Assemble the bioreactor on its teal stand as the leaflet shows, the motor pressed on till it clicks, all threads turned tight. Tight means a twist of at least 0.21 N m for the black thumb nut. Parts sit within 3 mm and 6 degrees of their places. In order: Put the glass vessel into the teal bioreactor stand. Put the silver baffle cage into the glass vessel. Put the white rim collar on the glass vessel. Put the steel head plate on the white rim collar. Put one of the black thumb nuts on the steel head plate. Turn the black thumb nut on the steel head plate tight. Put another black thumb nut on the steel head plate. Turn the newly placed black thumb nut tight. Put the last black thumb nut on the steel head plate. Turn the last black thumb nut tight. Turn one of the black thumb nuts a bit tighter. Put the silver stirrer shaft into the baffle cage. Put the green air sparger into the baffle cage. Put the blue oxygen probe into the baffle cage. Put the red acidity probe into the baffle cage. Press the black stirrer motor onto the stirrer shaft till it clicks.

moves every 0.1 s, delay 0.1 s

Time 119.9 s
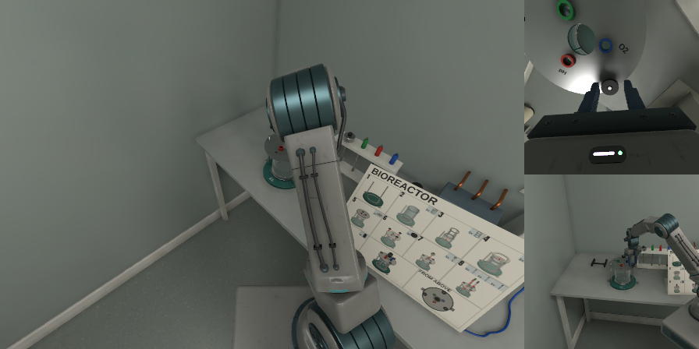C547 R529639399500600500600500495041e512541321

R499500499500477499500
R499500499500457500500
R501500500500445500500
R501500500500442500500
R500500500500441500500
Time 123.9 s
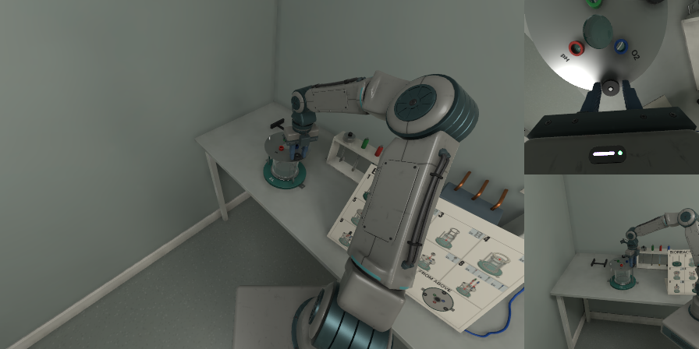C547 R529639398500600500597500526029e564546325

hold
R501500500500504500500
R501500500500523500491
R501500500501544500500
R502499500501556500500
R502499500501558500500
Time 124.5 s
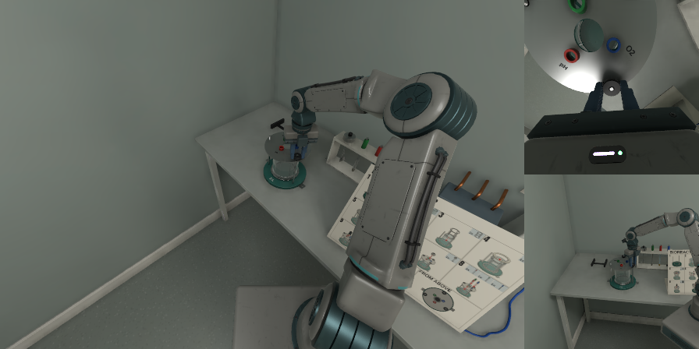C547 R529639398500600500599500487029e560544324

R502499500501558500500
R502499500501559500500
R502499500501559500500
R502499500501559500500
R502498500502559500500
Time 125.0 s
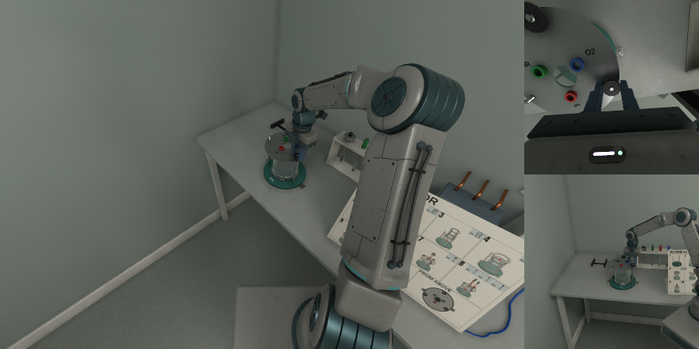C547 R529640398500600499552499414029e553541323

R502498500502559499500
R502498500501559499500
R502498500501558500500
R502498500501558500500
R502498500501559499500
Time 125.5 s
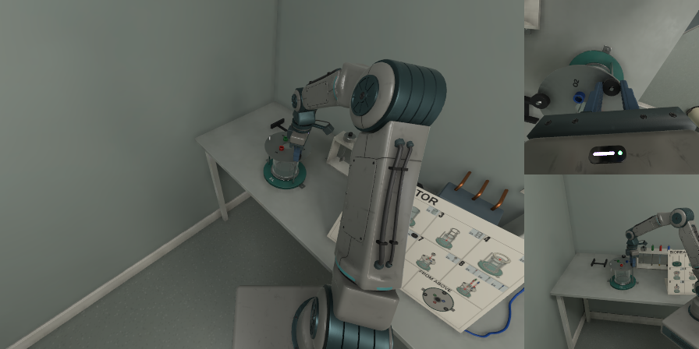C547 R529640398499600499447499415029e543538322

R502498500501559499500
R502498500501559499500
R502498500501559499500
R502498500501559499500
R502498500501558499500
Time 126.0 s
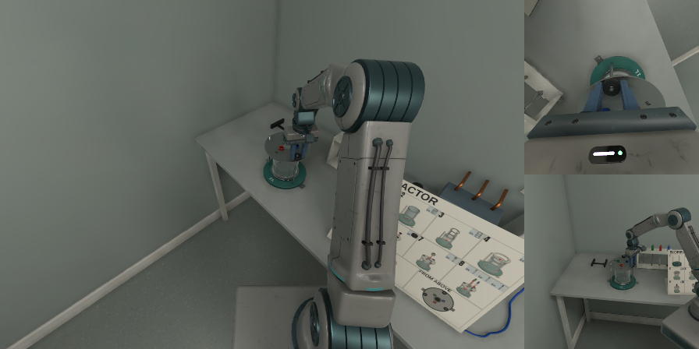C547 R529640398499600499401499489029e537538321

R502497500501558499500
R502497500501559499500
R502497500501559499500
R502497500501559499500
R502497500501559500500
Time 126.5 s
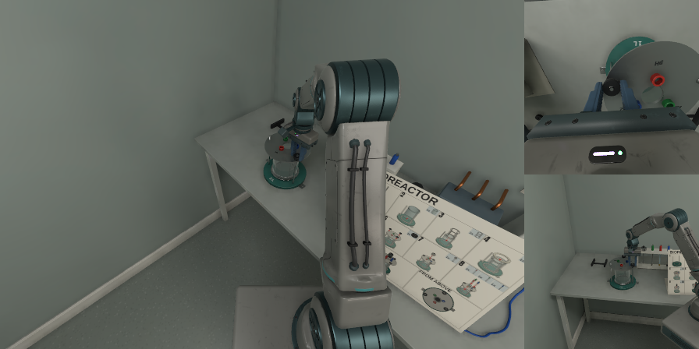C547 R529640398499600500445500584029e528537321

R502497500501559500500
R502497500501558500500
R502497500501558500500
R502497500501559500500
R502497500501559500500e487502499
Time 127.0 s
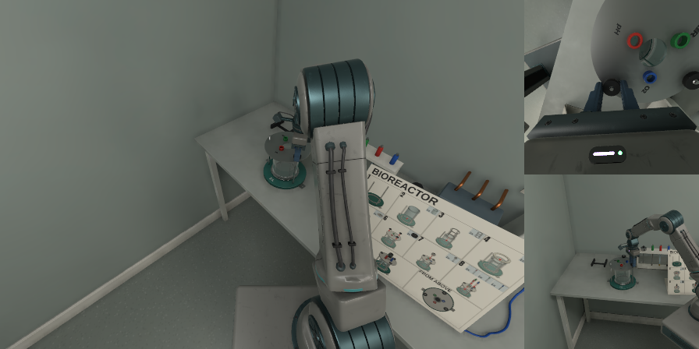C547 R529640398500600500532501595029e521538321

R502497500500559500500
R502497500500558500500
R502497500500556500500
R502497500500545500500
R502497500500532500500
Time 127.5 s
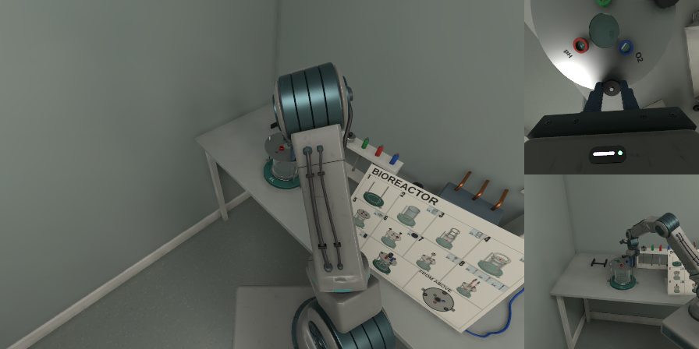C547 R529640398500600500599500516029e513541321

R502497500500517500500
hold
hold
hold
R502497500500499500512
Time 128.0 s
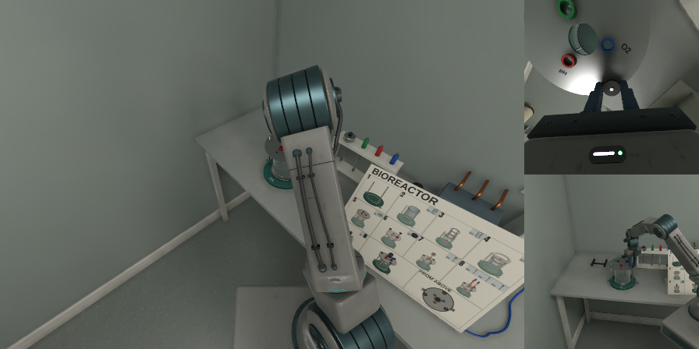C547 R529640398500600500600500495029e511541321

hold
hold
R499500500500500500500
R498500500500488500500
R499500499500467499500
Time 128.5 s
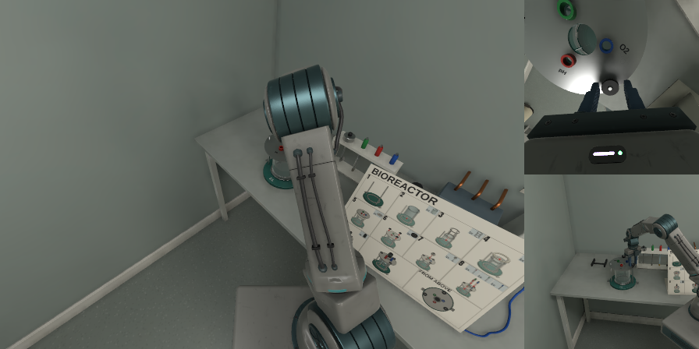C547 R529639399500600500600500500041e512541321

R500500499500449499500
R501500500500442500500
R500500500500442500500
R500500500500442500500
R500500500500442500500
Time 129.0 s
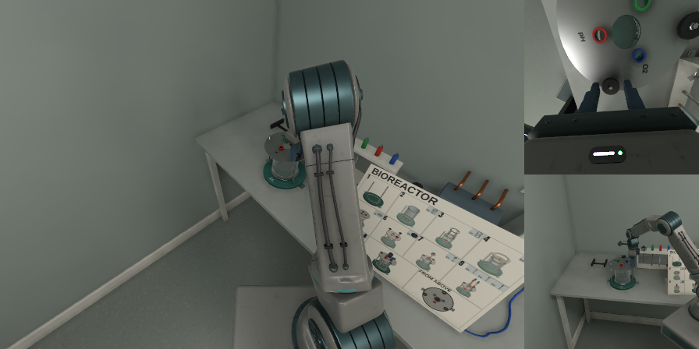C547 R529640398500600500567500575041e518539320

R500500500499442500500
R501500500499442499500
R501500500500442499500
R501499500500442500500
R500499500499442500500
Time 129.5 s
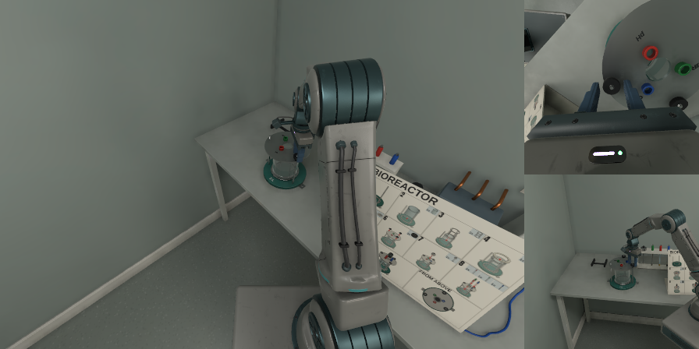C547 R529639399500600500463500593041e527537321

R500500500499442500500
R500501500500442500500
R501500500500442500500
R500500500500442499500
R499500500499442499500
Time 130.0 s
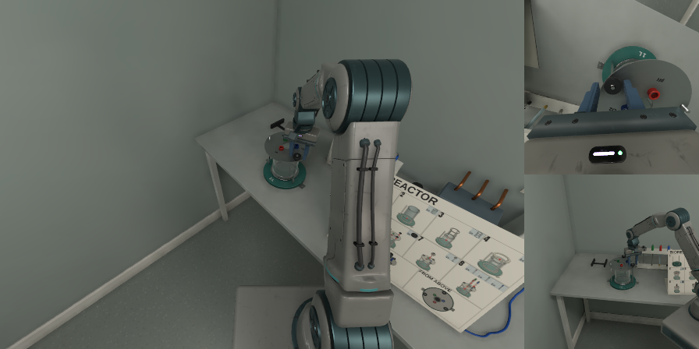C547 R529639399500600500402500519041e534537321

R499500500499442500500
R501500500499442500500
R501500500500442500500
R500500499500442499500e518503501
R500500500499442499500
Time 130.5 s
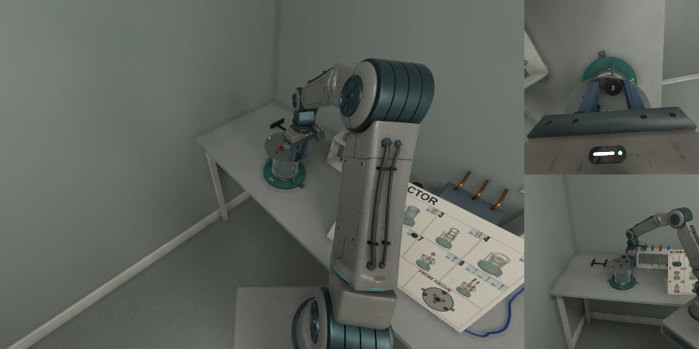C547 R529639398500600500431500428041e542538321

R500501500499442500500
R500501500499442500500
R500500500499442500500
R500500500499442500500
R500500500500442500500
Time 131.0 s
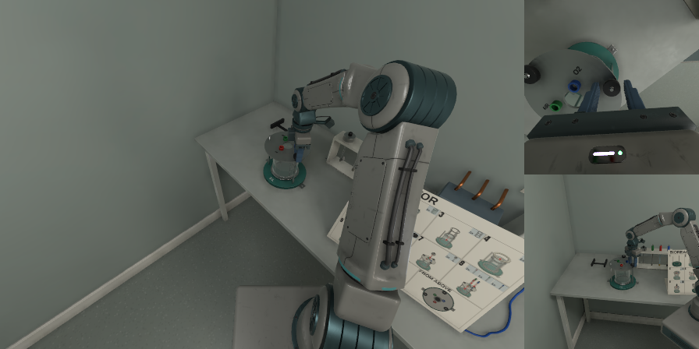C547 R529639399500600500524500403041e550540323

R500501500500441500500
R500500500500441499500
R500500500499442499500
R500501500499442500500
R500500500499442500500
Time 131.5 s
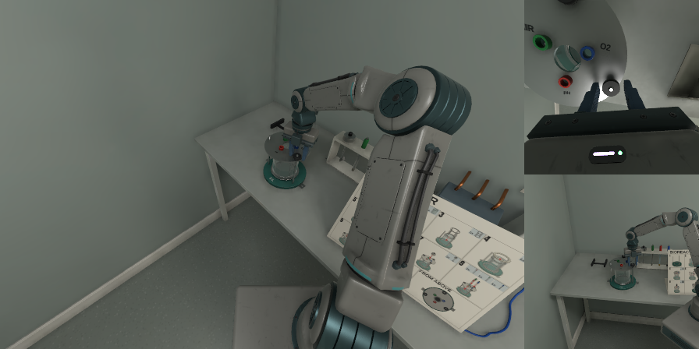C547 R529639398500600500595500468041e559543324

R500500500499449500500
R500500500499462500500
R499501500500477500500
R500500500500490500500
hold
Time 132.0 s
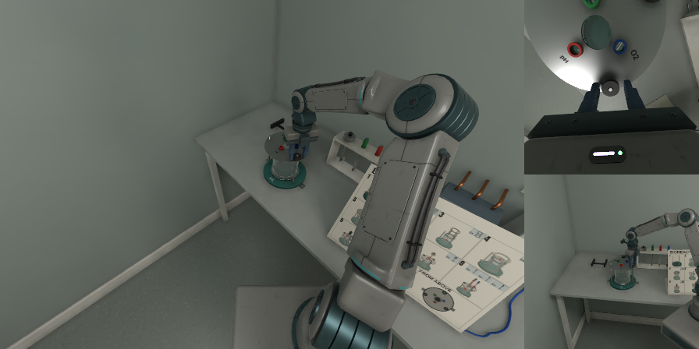C547 R529639399500600500597500526041e563546325

hold
R500500500500501500481
hold
R501500500
hold
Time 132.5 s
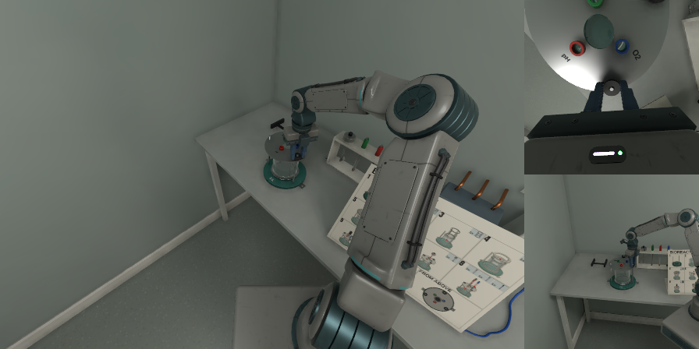C547 R529639398500600500597500525028e564546325

R501500500500512500500
R501500500501534500492
R501500500501552500500
R502500500501559500500
R502499500501560500500
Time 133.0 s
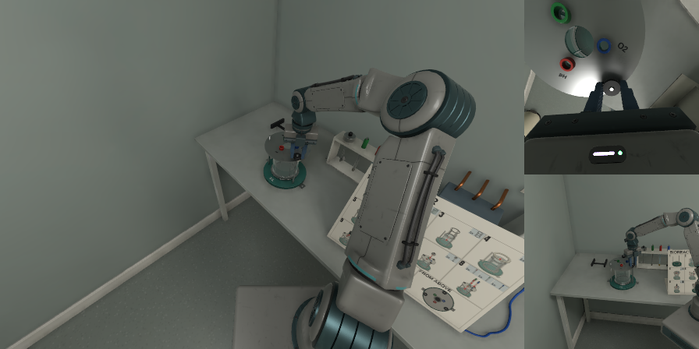C547 R529639398500600500594500467028e558543324

R502499500501560500500
R502499500501560500500
R502499500501560500500
R502499500501561500500
R502499500501561500500
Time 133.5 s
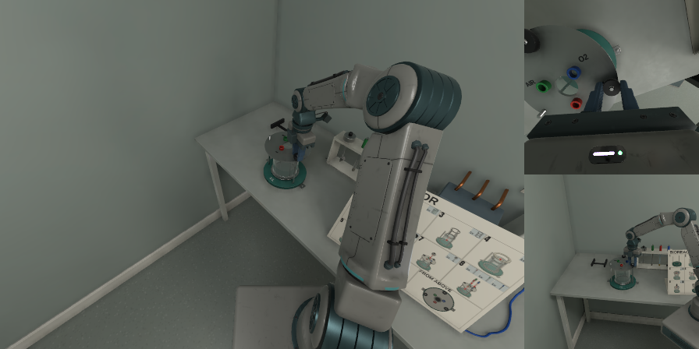C547 R529640398500600500520500402028e550540323

R502499500501560500500
R502498500501560500500
R502498500501560500500
R502498500501560499500
R502498500501560499500
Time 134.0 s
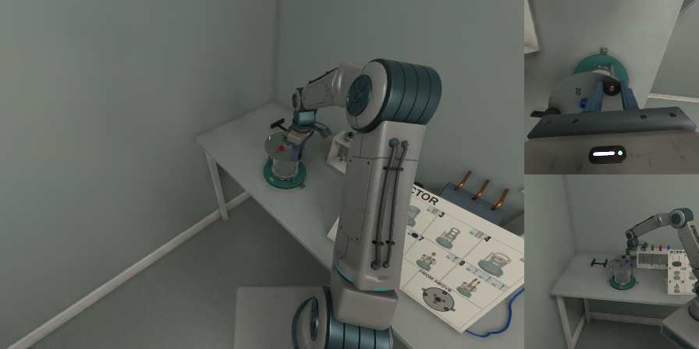C547 R529640398499600499426499432028e541538322

R502498500501560499500
R502498500501560500500
R502498500501560500500
R502498500501560499500
R502498500501560499500
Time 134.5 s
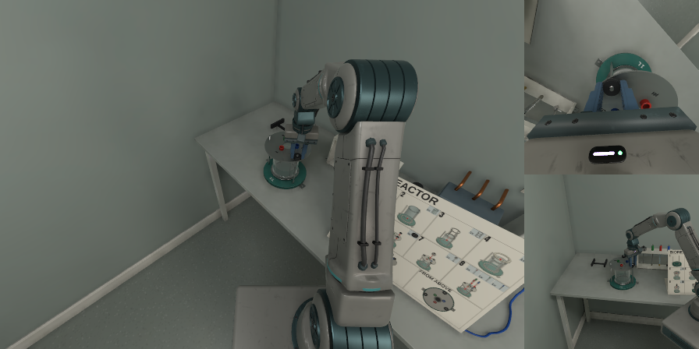C547 R529640398499600500404499528028e534537321

R502498500501560500500
R502498500501560500500
R502497500500560500500
R502497500500560500500
R502497500501561500500
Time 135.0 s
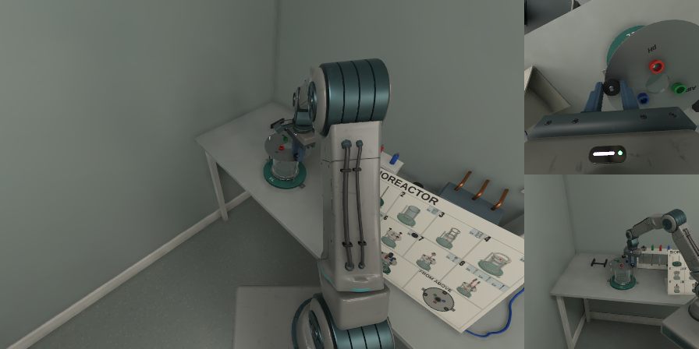C547 R529640398499600499475500597028e526538321

R502497500501561500500e487500499
R502497500501560500500
R502497500501560500500
R502497500500560500500
R502497500500560500500
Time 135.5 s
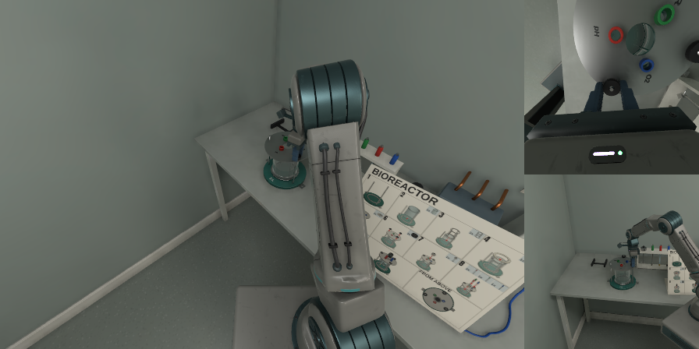C547 R529640398499600500570501571028e519539321

R502497500500553499500
R502497500500540499500
R502497500500525500500
R502497500501512500500
hold
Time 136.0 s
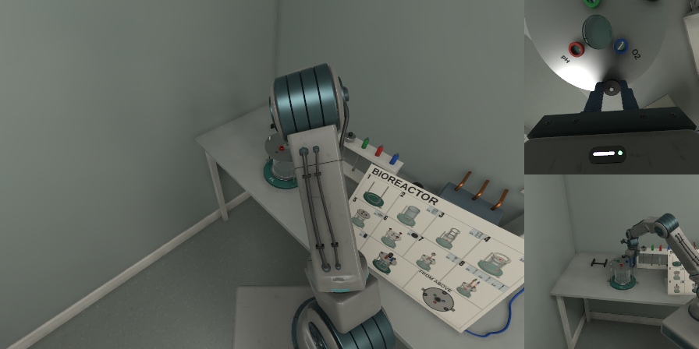C547 R529640398500600500598501520028e514540321

hold
R502497500500512500500
R502497500500520500500
R502497500500518499500
hold
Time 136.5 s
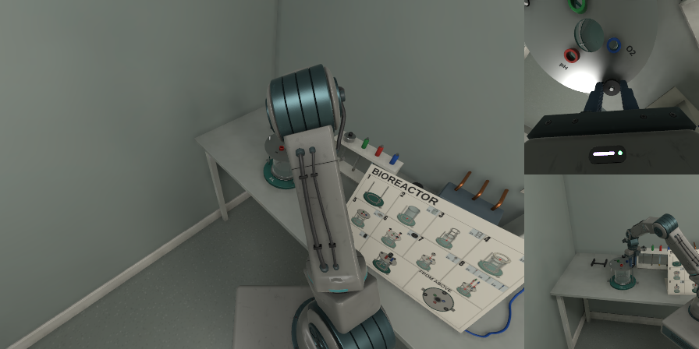C547 R529640398500600500600500503028e512541321

hold
hold
R502497500500501500514
hold
hold
hold
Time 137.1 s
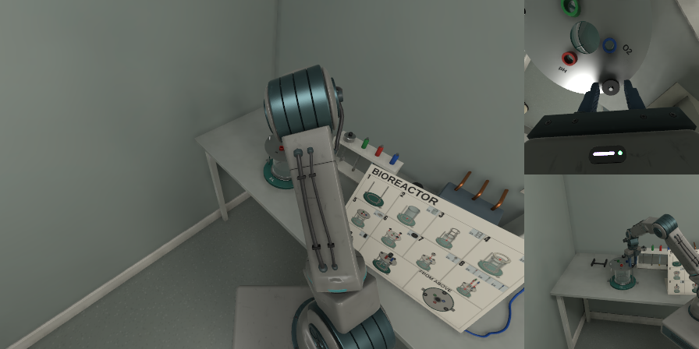C547 R529639398500600500600500500042e512541321

R498494500
R499480500
R506468500501495500500
R518466501502487500500
R537477502502474500500
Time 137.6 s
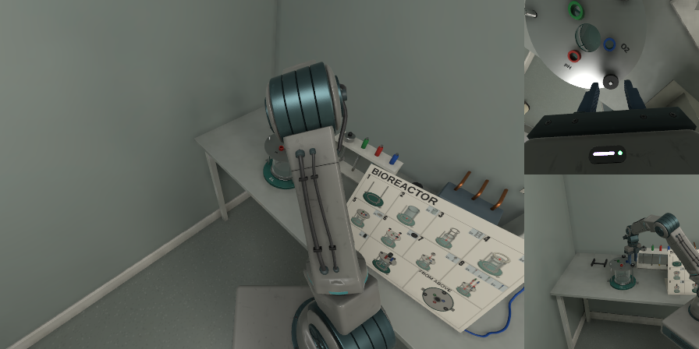C547 R529633399500600500600500502042e513539318

R554494505503461499500
R566507505504453499500
R570512504505450499500
R570511503505449499497
R569510501505448498500
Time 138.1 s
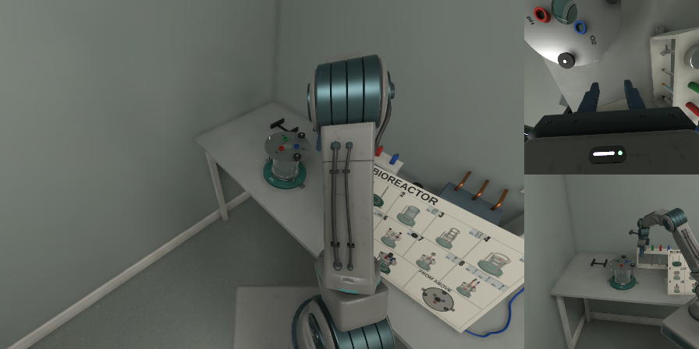C547 R559630401498600507573497569042e533537321

R568509497505448497500
R568508489506447497500
R565506479506447496500
R562503470507447494500
R558501463507448493500
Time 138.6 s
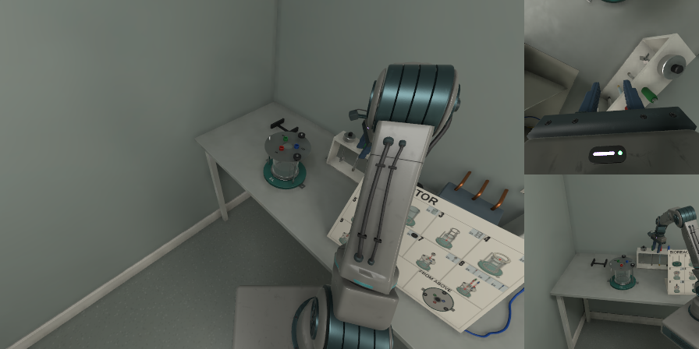C547 R593634396493599513491486599039e556538318

R556500458508449492500
R553503458508449492500
R550508460508448491500
R543519466508447490500
R534533474508447489500
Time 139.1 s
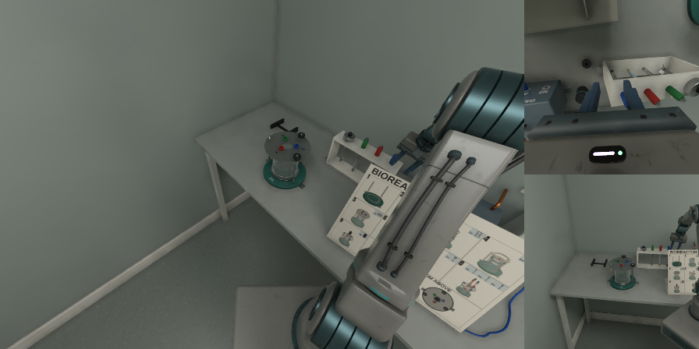C547 R617636379492597521422481560039e571536308

R522547482508449489500
R512555490508453489500
R506552496507461490500
R502541498506470492500
R501526499504481494500
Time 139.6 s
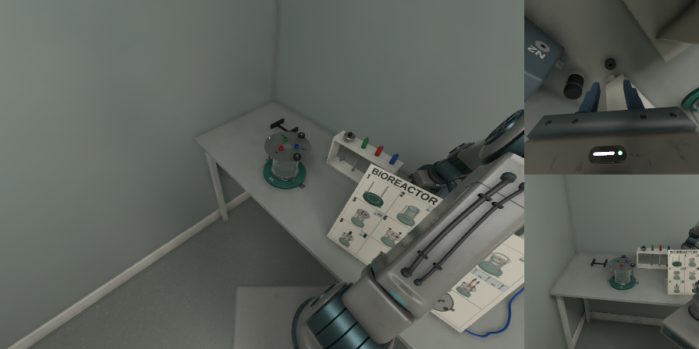C547 R628659371489595528403496476039e592547302

R500512499
R500502500500498499500
hold
hold
R499510503
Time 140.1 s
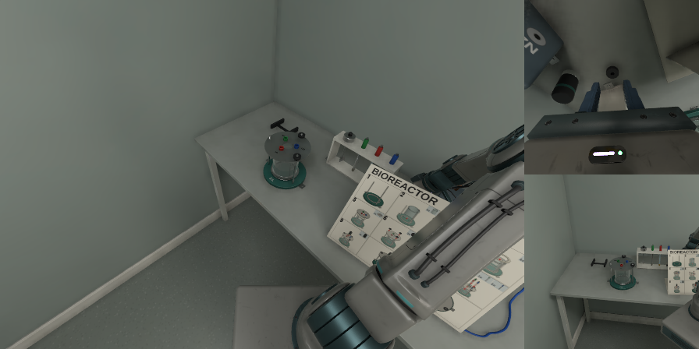C547 R629664370489595529406500465039e594548302

R497521506
R496532509
R496533510
R496529508
R497522506
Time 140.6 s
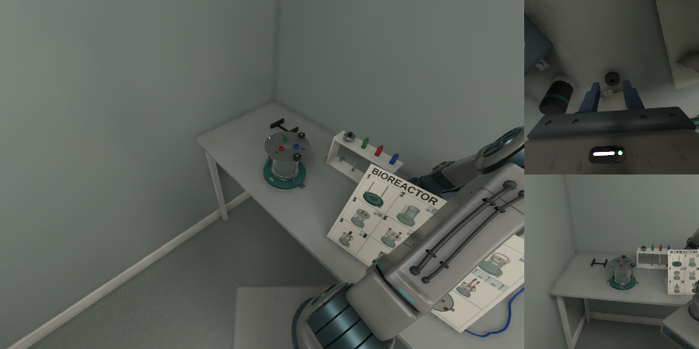C547 R627676374489595529406500465039e598556308

R499512503
hold
hold
R500500500500500500484
R500500500
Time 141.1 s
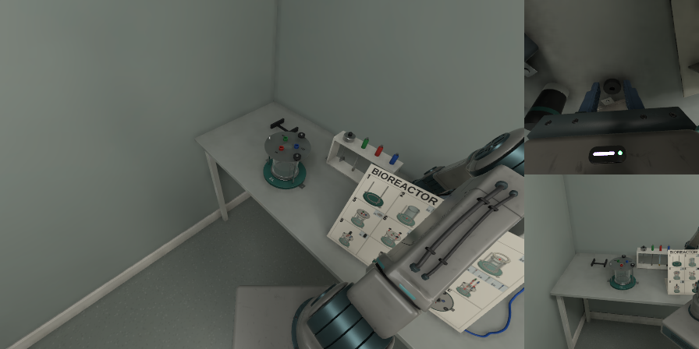C547 R626680375489595529406500465039e599559309

hold
hold
hold
R499500500500500500494
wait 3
R500486500
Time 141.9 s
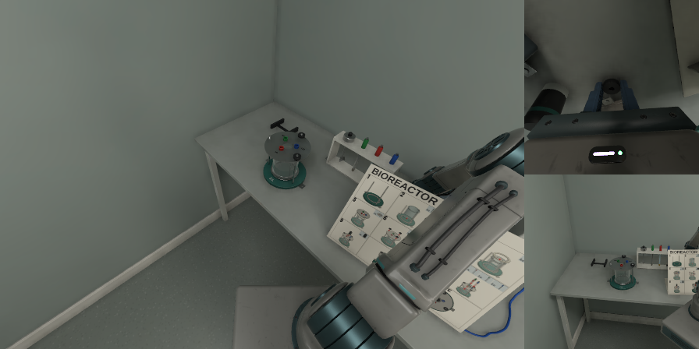C547 R626681375489595529406500465029e599559309

R500471500
R499452501
R497442501500501500500
R496434502
R493433502500502500500
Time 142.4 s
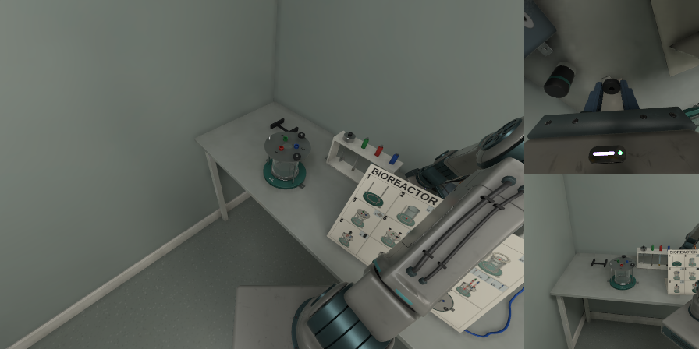C547 R626658375490595529406500466029e590546303

R484436507500502500500
R472444513500502500500
R456461520500502500500
R445478525
R439491528500501501500
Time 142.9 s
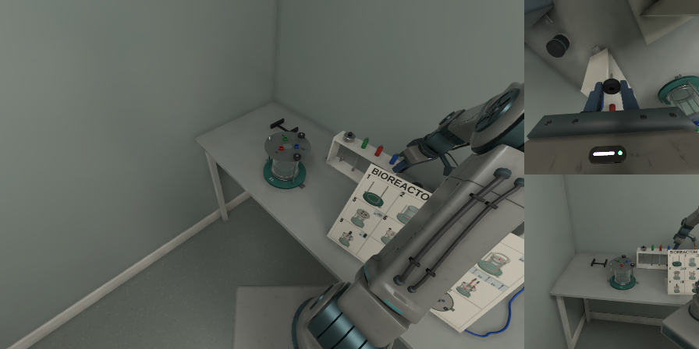C547 R609634383491595529405500469029e573534300

R438497528500501501500
R437500527500502500500
R437500528501502500500
R436500529
R437499529500501500500
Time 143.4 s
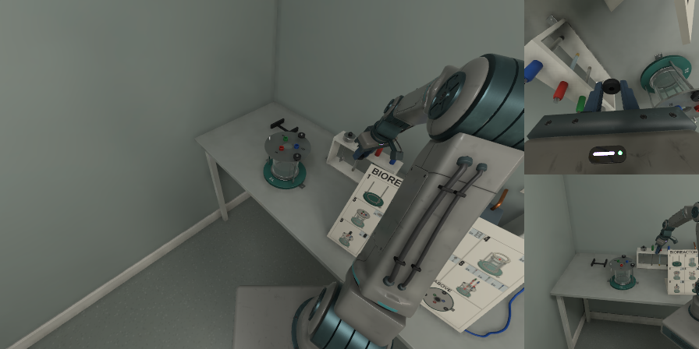C547 R578633396491595530404500472029e560531306

R438498529500501500500
R437497528501502500500
R437497528
R437496528500501500500
R437495528500501500500
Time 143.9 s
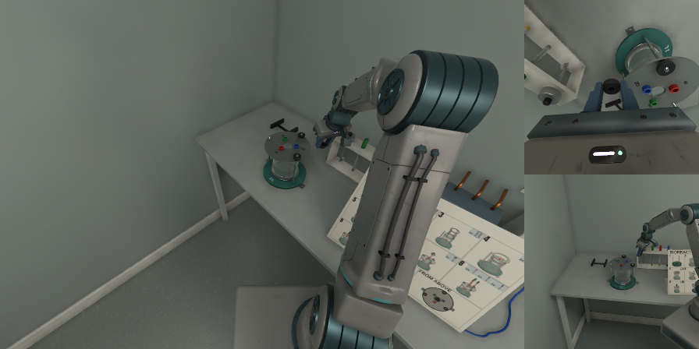C547 R549632408492595530404500474029e549532312

R438495529501502501500
R437495528
R438496528500502500500
R440495527
R446496524
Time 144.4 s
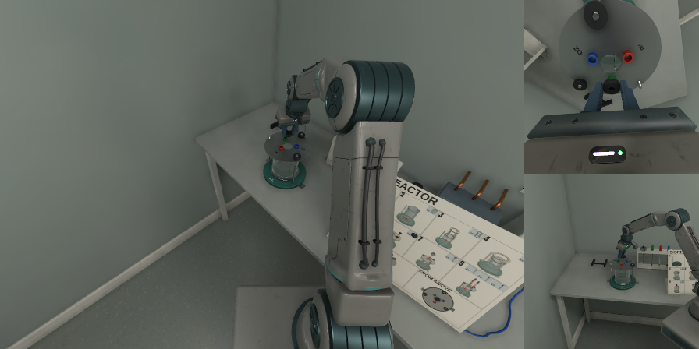C547 R514630423493595530403500477029e532540324

R462501517501501500500
R478507510
R492507504
R498503502
hold
